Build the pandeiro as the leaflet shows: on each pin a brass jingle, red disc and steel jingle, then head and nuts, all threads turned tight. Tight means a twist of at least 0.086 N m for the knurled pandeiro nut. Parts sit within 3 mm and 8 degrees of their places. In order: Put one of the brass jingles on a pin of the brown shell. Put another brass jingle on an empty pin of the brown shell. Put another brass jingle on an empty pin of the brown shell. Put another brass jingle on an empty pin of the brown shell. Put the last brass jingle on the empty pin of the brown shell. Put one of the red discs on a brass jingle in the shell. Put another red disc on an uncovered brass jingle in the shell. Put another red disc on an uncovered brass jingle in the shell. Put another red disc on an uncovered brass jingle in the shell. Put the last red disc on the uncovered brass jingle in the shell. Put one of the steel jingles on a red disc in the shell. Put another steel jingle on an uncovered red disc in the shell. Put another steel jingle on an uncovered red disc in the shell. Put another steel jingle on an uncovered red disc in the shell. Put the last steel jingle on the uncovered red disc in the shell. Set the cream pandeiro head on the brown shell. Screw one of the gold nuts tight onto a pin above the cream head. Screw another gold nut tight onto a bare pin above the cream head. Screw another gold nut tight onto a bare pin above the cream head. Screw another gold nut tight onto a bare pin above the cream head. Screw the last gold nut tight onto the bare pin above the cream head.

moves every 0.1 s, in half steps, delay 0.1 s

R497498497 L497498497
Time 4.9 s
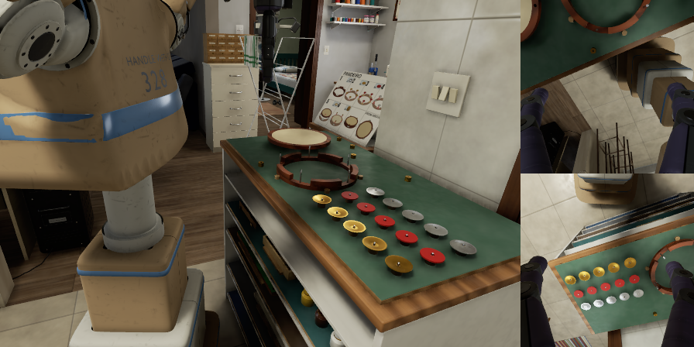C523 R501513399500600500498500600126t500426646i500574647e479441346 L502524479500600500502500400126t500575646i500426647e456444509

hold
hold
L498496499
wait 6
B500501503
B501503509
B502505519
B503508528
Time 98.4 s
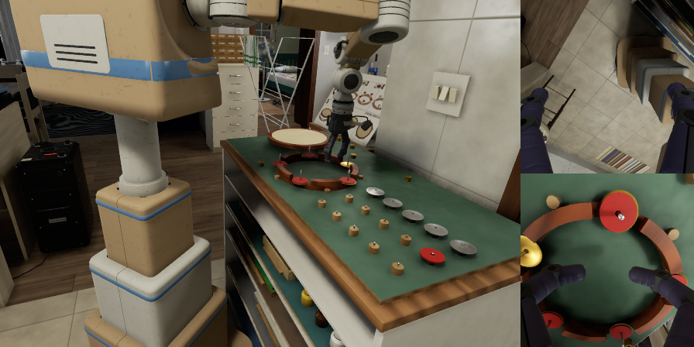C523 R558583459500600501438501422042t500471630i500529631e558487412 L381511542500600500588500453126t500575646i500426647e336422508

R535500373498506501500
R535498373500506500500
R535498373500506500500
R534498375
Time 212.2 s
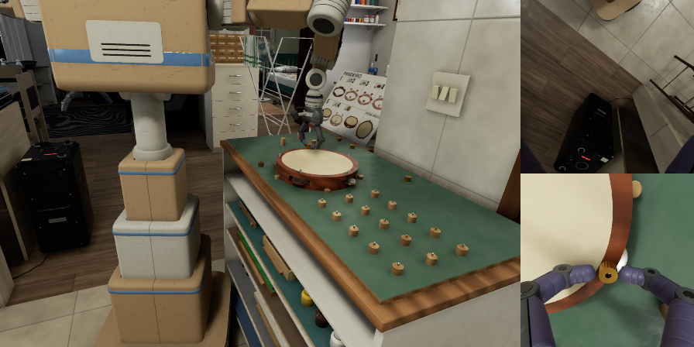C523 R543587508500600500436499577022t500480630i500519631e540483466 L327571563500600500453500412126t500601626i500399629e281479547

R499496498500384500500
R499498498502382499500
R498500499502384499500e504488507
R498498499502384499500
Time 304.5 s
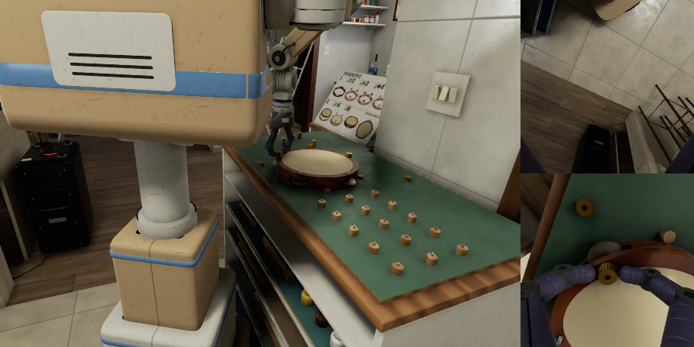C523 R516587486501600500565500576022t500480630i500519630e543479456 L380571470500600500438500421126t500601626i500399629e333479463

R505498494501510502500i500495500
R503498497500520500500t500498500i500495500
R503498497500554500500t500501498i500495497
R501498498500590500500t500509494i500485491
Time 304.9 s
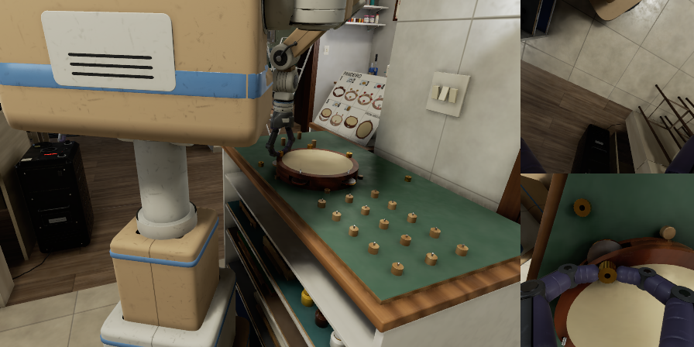C523 R516587486500600500571500571014t500484630i500515631e544479456 L380571470500600500438500421126t500601626i500399629e333479463

R501498496501612502500t500516489i500477483
R501498498500616500500t500517489i500476482
R501496498500614500500t500518489i500474482
R501496498500614500500
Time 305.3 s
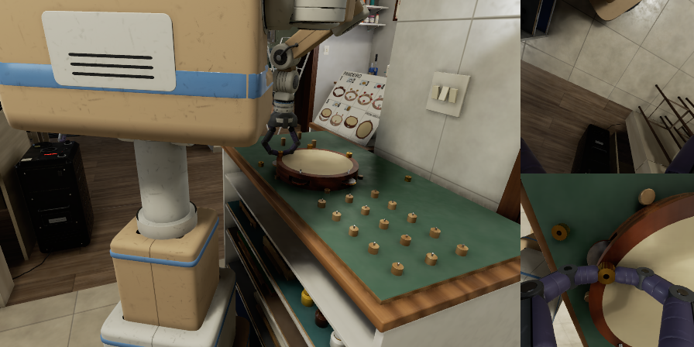C523 R516588486499600500600500507011t500485629i500513629e547484455 L380571470500600500438500421126t500601626i500399629e333479463

R501498498500616500500i500474481
R501498498500618500500
R501498498501616502500
R501498498501618502500
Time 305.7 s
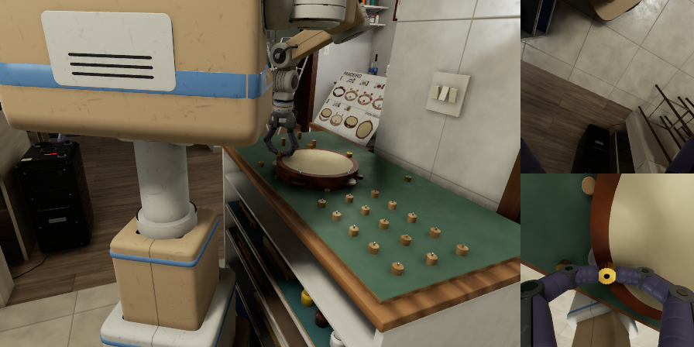C523 R516587486500600500574500433011t500486630i500513630e549488454 L380571470501600500438500421126t500601626i500399629e333479463

R501498498500616500500
R501498498500614500500
R501498498500618500500e501516496
R503498497501618502500
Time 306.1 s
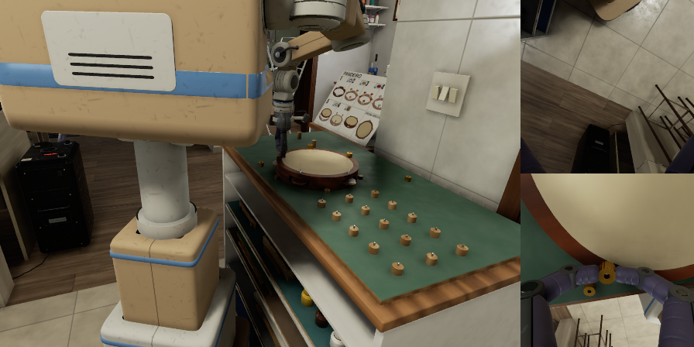C523 R516587486500600500502500400011t500486630i500513630e551493453 L380571470500600500438500421126t500601626i500399629e333479463

R503498495500618500500e499508498
R503498495500614500500
R501498496500616500500e496500501
R501498498501618502500
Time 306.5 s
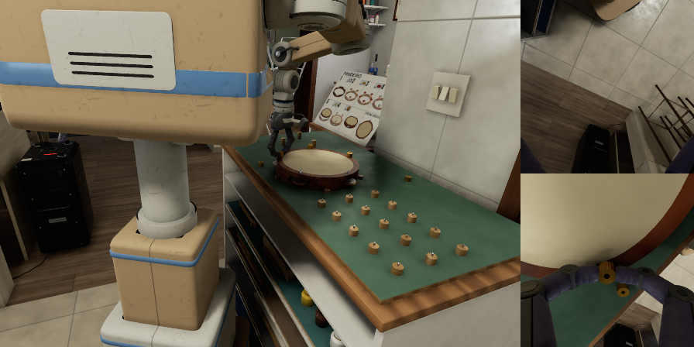C523 R516587486500600500428500430011t500486630i500513630e551496452 L380571470500600500438500421126t500601626i500399629e333479463

R501496498501616502500e497496503
R501496498500618500500
R501496498500616500500e495496504
R501498498500616500500e496500501
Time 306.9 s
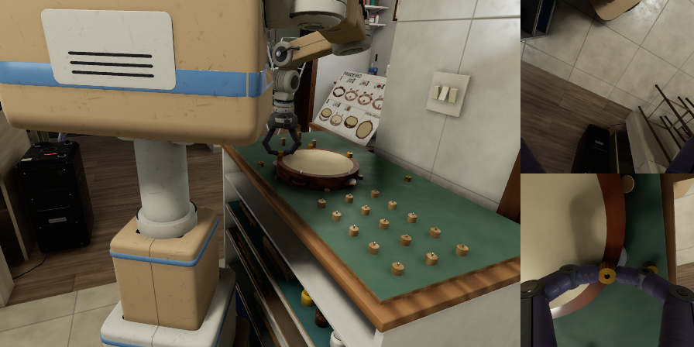C523 R516587486500600500400500505011t500486630i500513630e551496452 L380571470500600500438500421126t500601626i500399629e333479463

R501496498501616502500e499492502
R501496496501618502500
R501498498500616500500e496500501
R501498498498616501500
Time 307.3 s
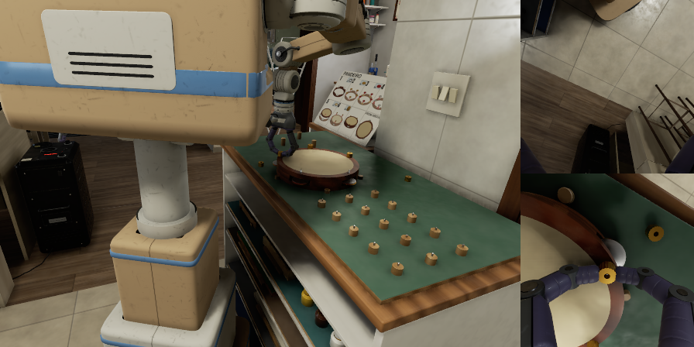C523 R516587486500600501436499577011t500486630i500513630e552496452 L380571470500600500438500421126t500601626i500399629e333479463

R499496498500616500500e494506502
R501496496501608502500
R501496496501570502500
R501496498500528500500
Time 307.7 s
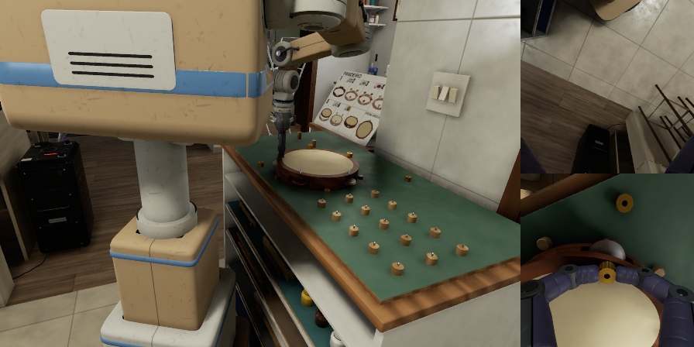C523 R516588486500600501511499599011t500486630i500513630e552497451 L380571470500600500438500421126t500601626i500399629e333479463

hold
hold
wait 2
R501496498500498500500t500509495i500485491
R501496498500488500500t500501500i500499500
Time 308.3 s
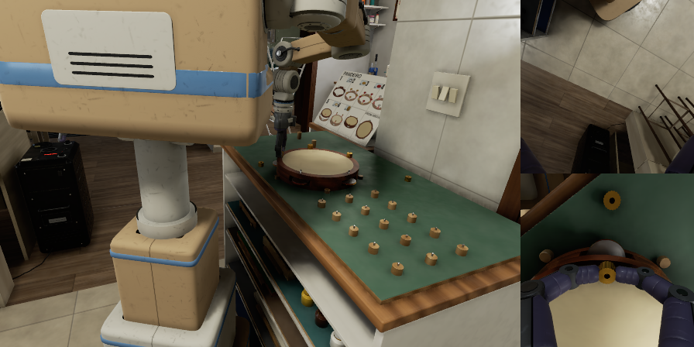C523 R516588486500600501523499597011t500486630i500513630e552498451 L380571470500600500438500421126t500601626i500399629e333479463

R501496496500450500500t500498500i500502500
R501498496500410500500t500496500i500504500
R501498498500390500500t500496499i500504499
R501498498500382500500e492476509
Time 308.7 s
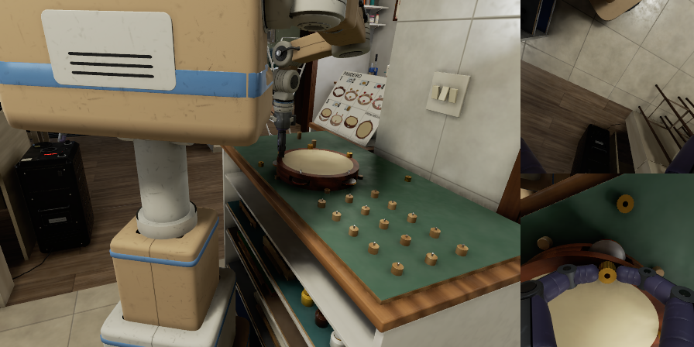C523 R516587486500600501491499600016t500483630i500516631e552497452 L380571470500600500438500421126t500601626i500399629e333479463

R501498498500384500500i500502500
R501498496500384500500t500499500
R501496496500384500500
R501496498502382499500
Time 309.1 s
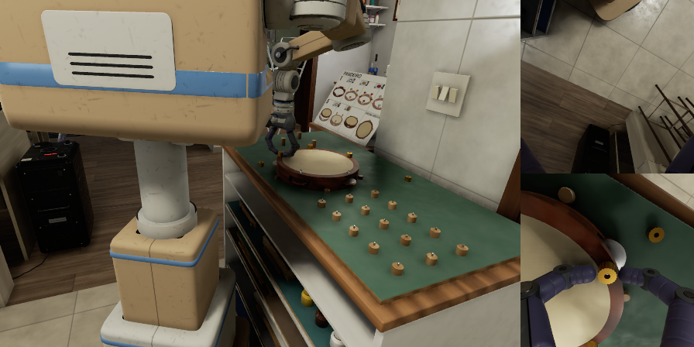C523 R516588486500600500415500553022t500480629i500519630e550491453 L380571470500600500438500421126t500601626i500399629e333479463

R501498498502382499500e486476510
R501498498500382500500
R501496498500384500500
R501498498500382500500
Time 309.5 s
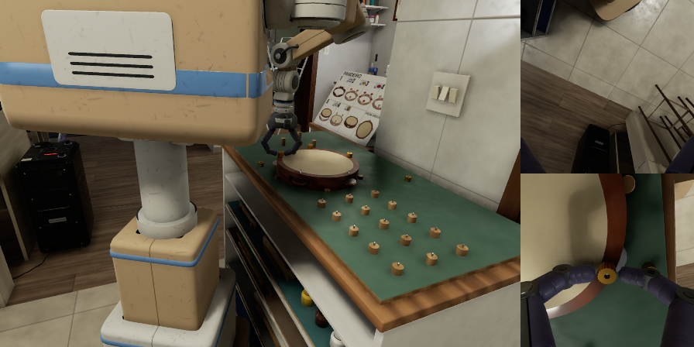C523 R516588486500600500404500473022t500480629i500519630e549486454 L380571470500600500438500421126t500601626i500399629e333479463

R501498498502384499500
R501496498502384499500
R501496496502382499500
R501498498500382500500e489492505
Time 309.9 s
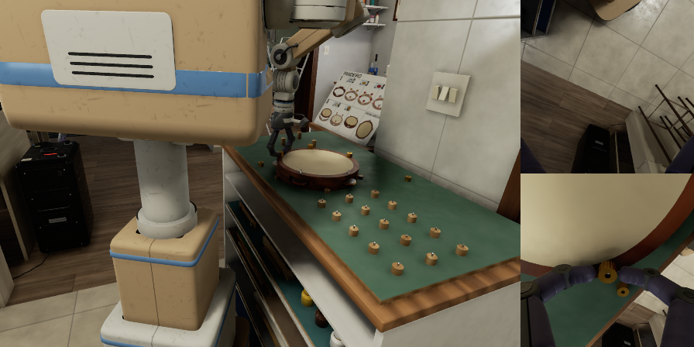C523 R516587486499600500445500416022t500480629i500519630e547483455 L380571470500600500438500421126t500601626i500399629e333479463

R501498498500382500500e497504503
R501498498502384499500e501506502
R503498495502382499500e501504502
R501498496500384500500
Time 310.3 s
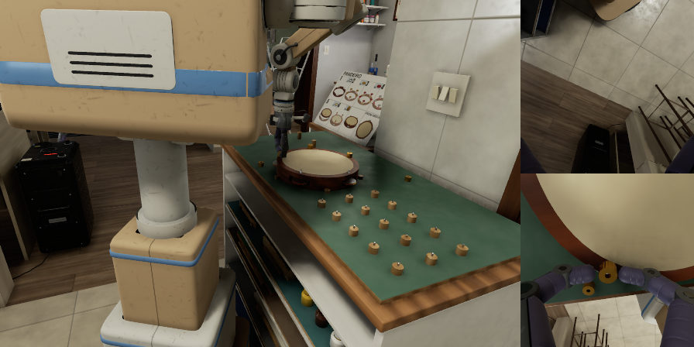C523 R516587486499600501535501406022t500480629i500519630e547482455 L380571470500600500438500421126t500601626i500399629e333479463

R501498498500382500500e494502502
R501498498502382499500e499502502
R501498498502382499500e498504501
R501496498502382499500e501504502
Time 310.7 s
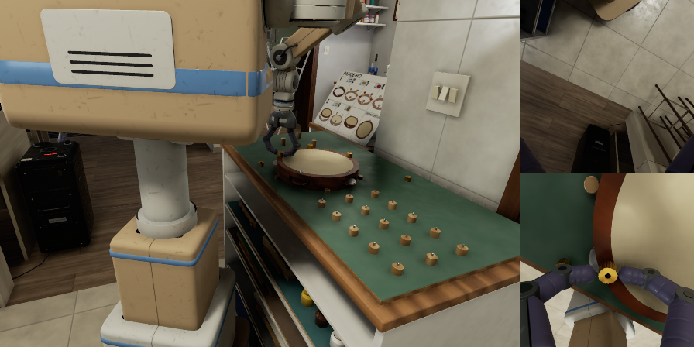C523 R516588486499600500588501452022t500480629i500519630e546482455 L380571470500600500438500421126t500601626i500399629e333479463

R501496498500382500500
R501498498500384500500
R501498498500384500500
R501498498502390499500
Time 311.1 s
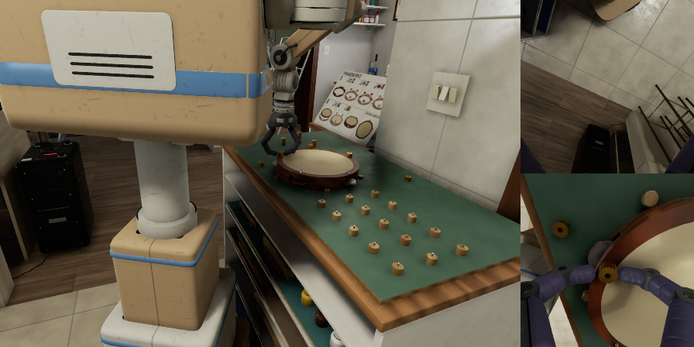C523 R516587486500600500595500532022t500480629i500519630e545481456 L380571470500600500438500421126t500601626i500399629e333479463

R501496498502430499500
hold
hold
R501498498500500500500
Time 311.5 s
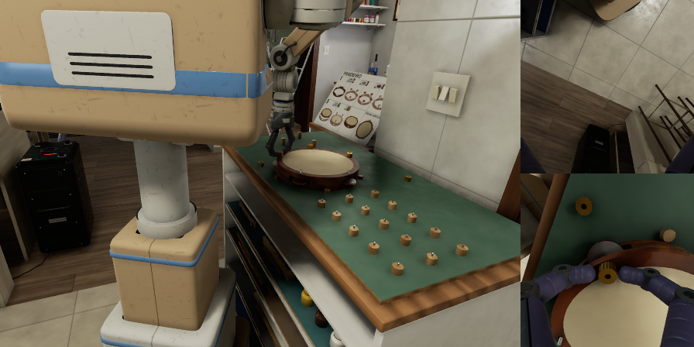C523 R516587486500600501565500576022t500480629i500519630e543478456 L380571470500600500438500421126t500601626i500399629e333479463

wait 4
R503498497500502500500t500505500i500495500
R505498496498506501500
R503498497498510501500i500495500
R501498498500518500500t500498500i500495500
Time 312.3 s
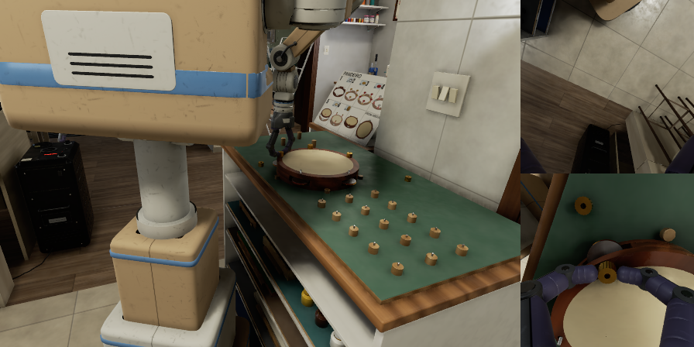C523 R516587486500600500567500575015t500484630i500516631e543478456 L380571470500600500438500421126t500601626i500399629e333479463

R501498498500552500500t500502498i500495497
R501498498500590500500t500510494i500485490
R501498496500612500500t500516490i500477483
R501496498500618500500t500516490i500475482
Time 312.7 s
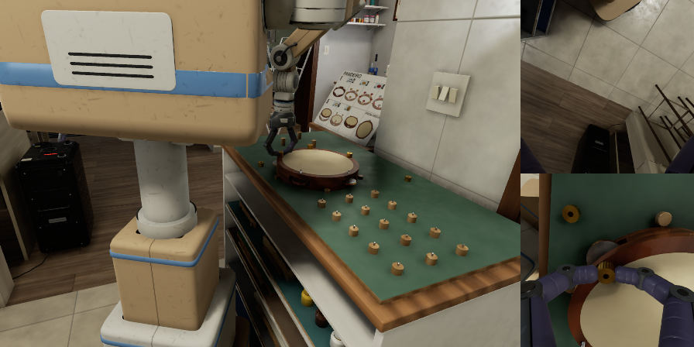C523 R516588486500600500588500547012t500485629i500513630e545480456 L380571470500600500438500421126t500601626i500399629e333479463

R501496498500616500500t500517490i500474482
R501496498500616500500i500474481
R501498496500616500500t500517489
R501498498500614500500i500473480
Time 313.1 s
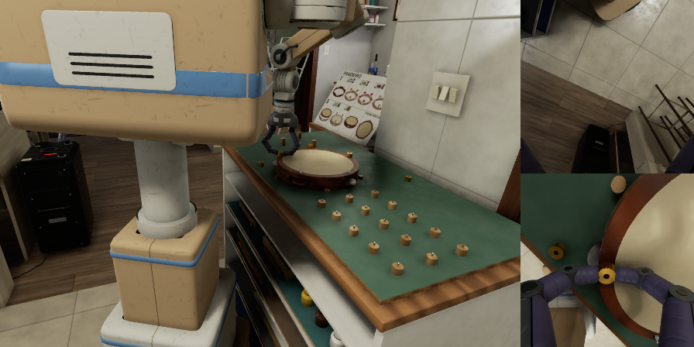C523 R516587486500600500594500467011t500486629i500513630e548485455 L380571470500600500438500421126t500601626i500399629e333479463

R501498498500616500500
R501498498500618500500
R501498498500616500500
R501498498500614500500
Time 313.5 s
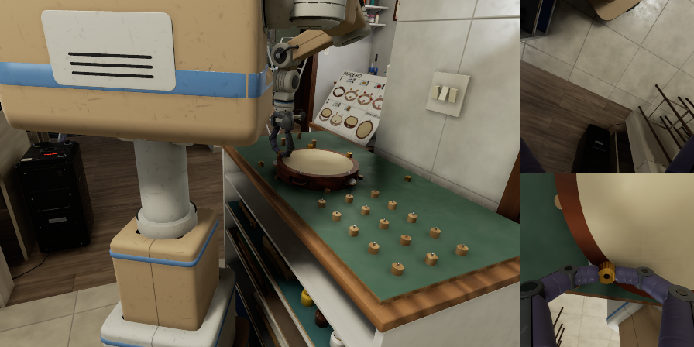C523 R516588486500600500540500409011t500486629i500513630e550490453 L380571470500600500438500421126t500601626i500399629e333479463

R503498497500618500500
R503498497500618500500
R501498496500614500500e498512499
R501498496500616500500e496502501
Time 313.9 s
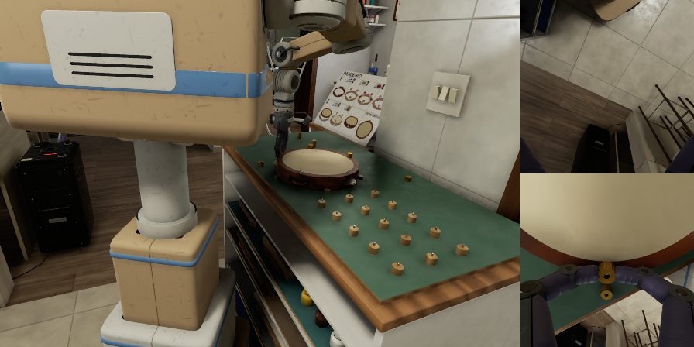C523 R516588486500600500462500408011t500486629i500513630e551495452 L380571470500600500438500421126t500601626i500399629e333479463

R501498496500618500500
R501498498500618500500e495498504
R503498497500616500500e497490503
R503498497500616500500
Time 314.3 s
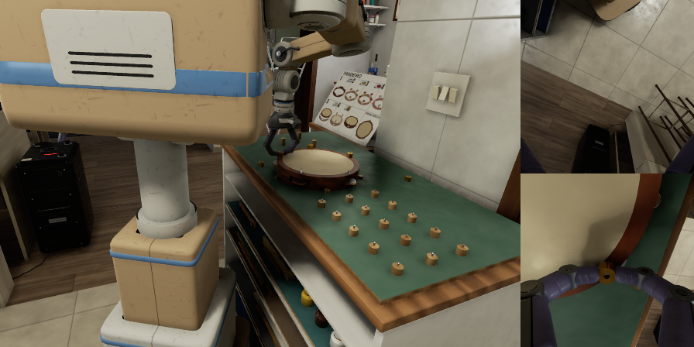C523 R516588486500600500403500474011t500486629i500513630e551495452 L380571470500600500438500421126t500601626i500399629e333479463

R503498497500618500500e496502501
R503498497500616500500
R503498497500614500500e495498504
R503498495500618500500
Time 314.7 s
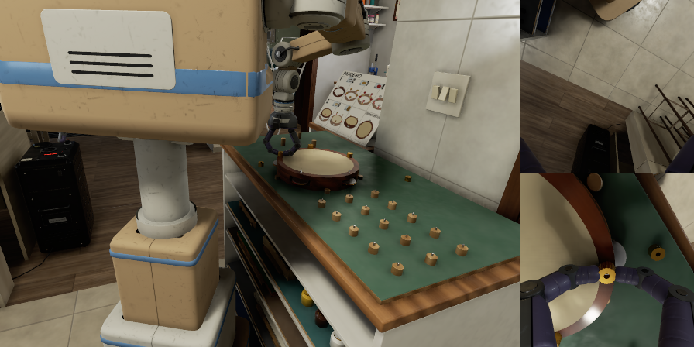C523 R516588486500600500410500544011t500486629i500513630e551496452 L380571470501600500438500421126t500601626i500399629e333478463

R503498495500616500500e497496503
R503498495500616500500
R503498497500614500500e496506501
R503498497500608500500
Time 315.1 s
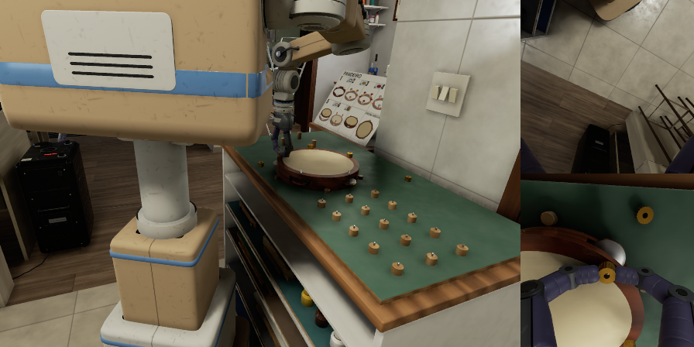C523 R516588486500600500472500596011t500486629i500513630e551496452 L380571470500600500438500421126t500601626i500399629e333479463

R503498497500572500500
R503498495500530500500
hold
hold
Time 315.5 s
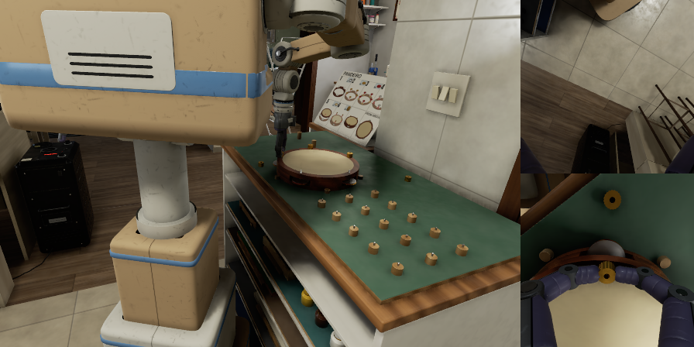C523 R516588486500600500523500597011t500486629i500513630e551498451 L380571470501600500438500421126t500601626i500399629e333479463

Rt500513492i500478485
R501496498501488502500t500505498i500492496
R501498498501448502500t500499500i500501500
R501498496500408500500t500497500i500503500
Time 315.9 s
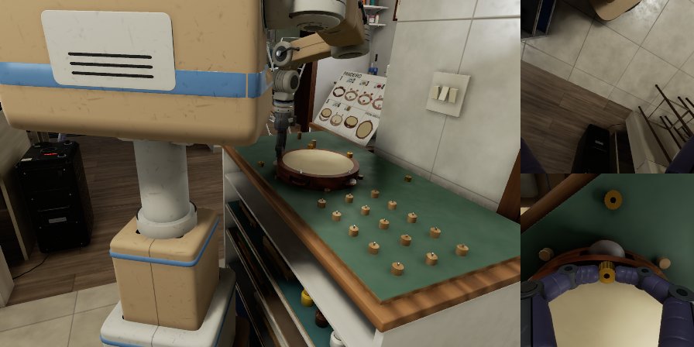C523 R516588486500600500518500598011t500485630i500513631e551498451 L380571470500600500438500421126t500601626i500399629e333479463

R501498498500386500500t500495500i500505500
R501496498500382500500i500503500e492472509
R501496498500382500500t500498500
R501496498500382500500i500501500
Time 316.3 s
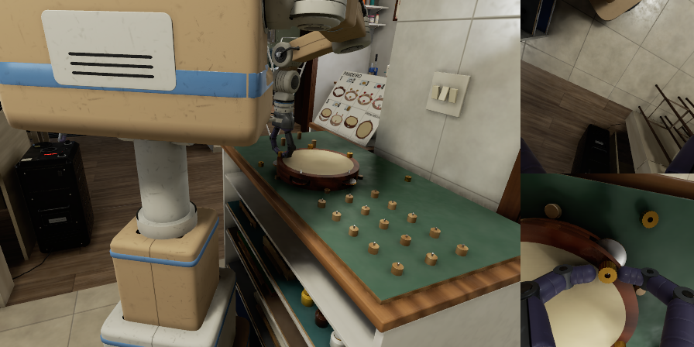C523 R517588486500600500435500576021t500480630i500518631e551492453 L380571470500600500438500421126t500601626i500399629e333479463

R499498498500384500500
R499498498500382500500
R499496498500382500500e486474508
R501496498500384500500
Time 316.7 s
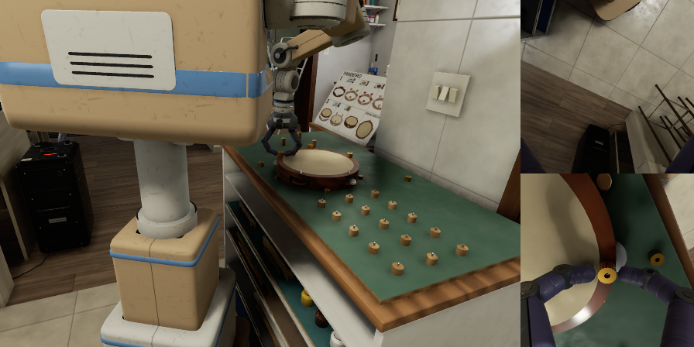C523 R516588486500600500400500504022t500480630i500519631e549488454 L380571470500600500438500421126t500601626i500399629e333479463

R501496498500384500500
R501498496501382502500
R501498496501382502500
R503498497500382500500
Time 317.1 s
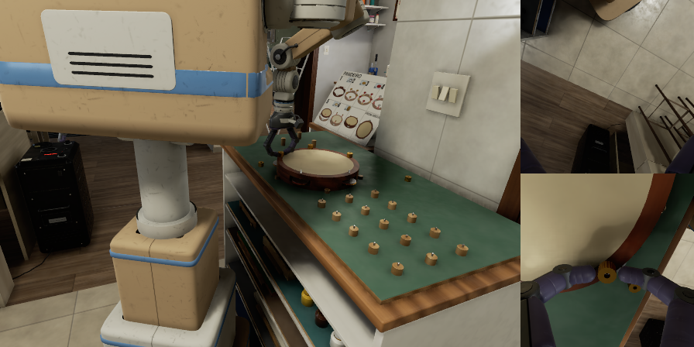C523 R516588486499600500430500429022t500480630i500519631e547484455 L380571470500600500438500421126t500601626i500399629e333479463

R501498498500384500500e487490506
R501496498500384500500e495500504
R501498498500380500500e498504501 Le503500503
R501498498500382500500
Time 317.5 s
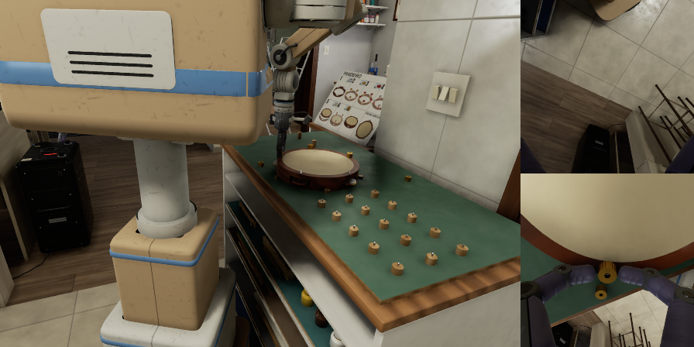C523 R516587486500600500494500400022t500480630i500519631e546482455 L380571470500600500438500421126t500601626i500399629e333478463

R501498498500382500500e498502501 Le503500503
R501496498502382501500
R503498495501382502500e502504499
R501496498500384500500e498506501
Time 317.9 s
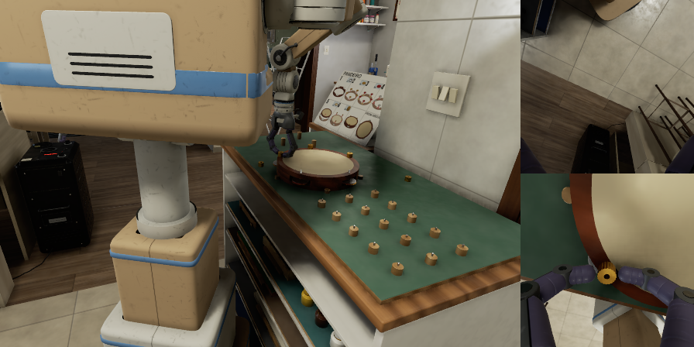C523 R516587486500600500576500435022t500480630i500519631e546482455 L380571470500600500438500421126t500601626i500399629e333478463

R501498498500382500500
R501498498500384500500e494502502
R499496498501382502500e499502502
R501498498501384502500
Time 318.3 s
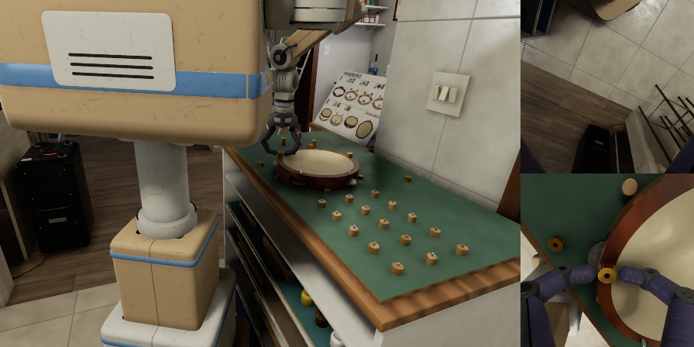C523 R516587486500600499600500502022t500480630i500519631e546482455 L380571470501600500438500421126t500601626i500399629e333479463

R501498498501382502500
R501498498502390499500
R501498496502426499500
hold
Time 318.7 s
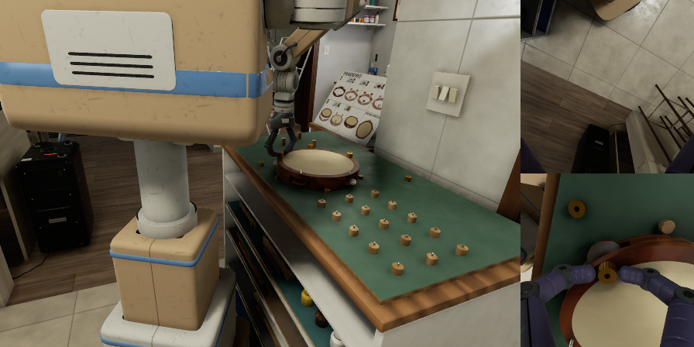C523 R516588486500600500570500572022t500480630i500519631e544480456 L380571470500600500438500421126t500601626i500399629e333478463

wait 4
R501498498
hold
hold
R501498498500502500500t500505501i500495500
R501498498500504500500
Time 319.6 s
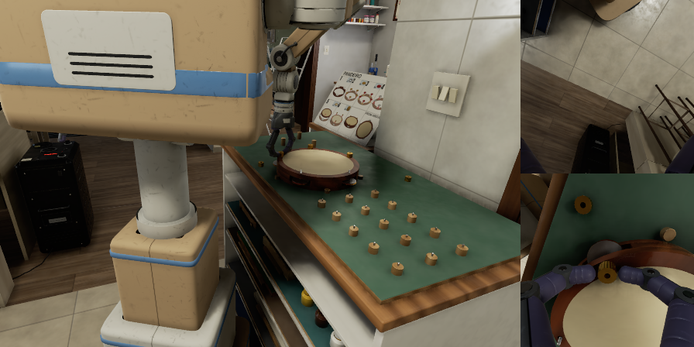C523 R516588486500600500566500575022t500480630i500519631e544479456 L380571470500600500438500421126t500601626i500399629e333478463

R501498498500508500500t500505500i500495499
R501498498500518500500t500499499i500499499
R503498497500554500500t500505496i500489494
R503498497500592500500t500512492i500479487
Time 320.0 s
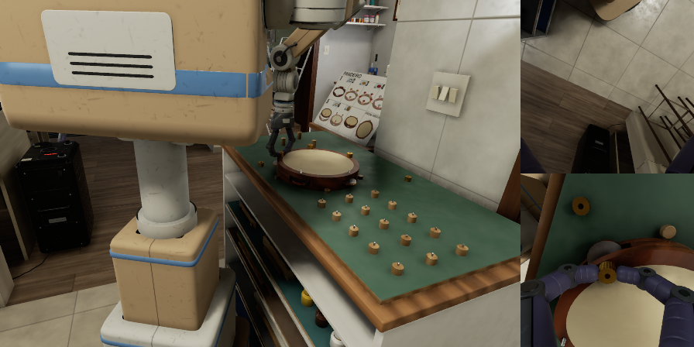C523 R516588486500600500574500568014t500484630i500515631e545480456 L380571470500600500438500421126t500601626i500399629e333478463

R501498498500610500500t500517489i500474481
R501496496500616500500
R501496498500614500500t500518489i500474481
R501496498500616500500
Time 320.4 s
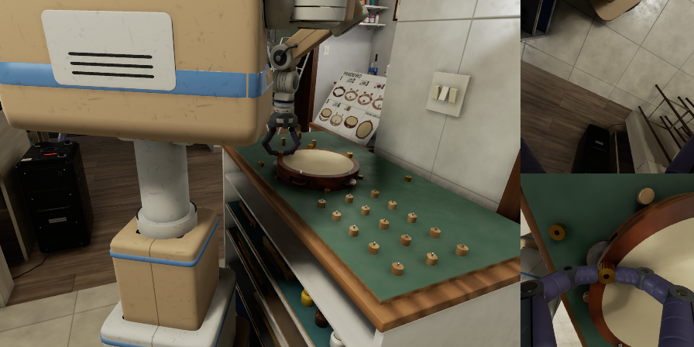C523 R516588486500600500600500497011t500485629i500513630e548485455 L380571470500600500438500421126t500601626i500399629e333478463

R501496498500616500500
R501498498500618500500i500473480
R501498498500616500500
R501498498500614500500
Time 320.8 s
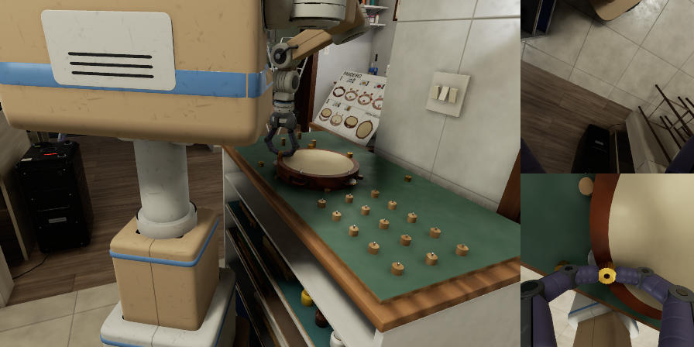C523 R516588486500600499573500432011t500486629i500513630e549489454 L380571470501600500438500421126t500601626i500399629e333478463

R501498498500614500500
R503498497500618500500
R503498495500616500500
R503498495499618498500e498512499
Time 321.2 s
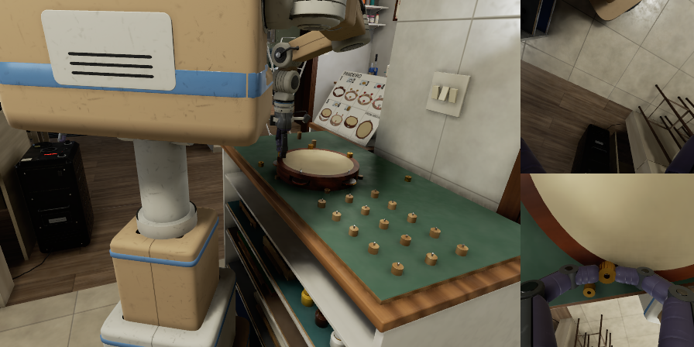C523 R516588486500600500502500400011t500486630i500513630e551494452 L380571470501600500438500421126t500601626i500399629e333478463

R503498495499618498500e494504502
R503498497500616500500e498498501
R503498497500618500500
R503498497500616500500e498498501
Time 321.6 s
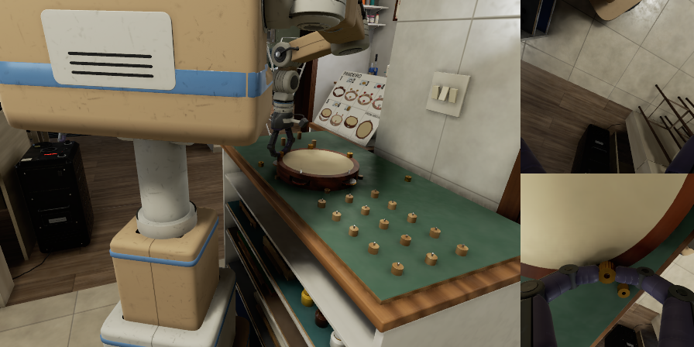C523 R516588486500600500421500439011t500486630i500513630e551496452 L380571470501600500438500421126t500601626i500399629e333478463

R503498495500616500500
R503496495500616500500e497498503
R503498495500616500500e495498504
R503498497499614498500e493494504
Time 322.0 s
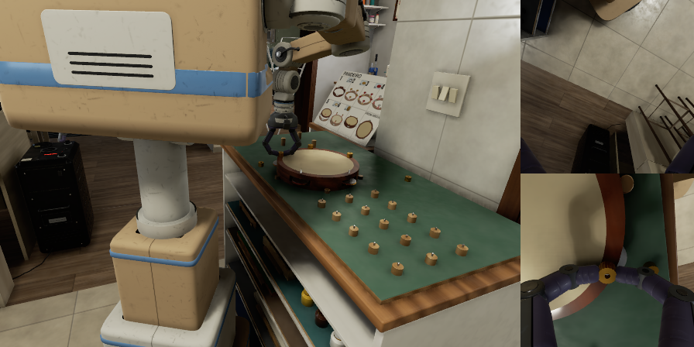C523 R516588486500600500401500516011t500486630i500514630e551495452 L380571470500600500438500421126t500601626i500399629e333478463

R503496495500616500500
R503496495500616500500e497498503
R503498497500616500500
R503496497499618498500e491498505
